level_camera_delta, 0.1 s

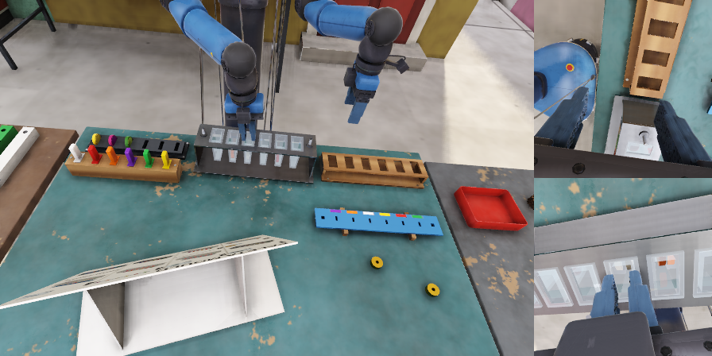R -6 572 606, 13 99 0, -99 13 6, 16. L 276 497 651, 0 100 0, -6 0 -100, 72. Base. Camera 692, 6 78 62, 100 -8 0

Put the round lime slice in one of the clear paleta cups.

R500493500 B500500500
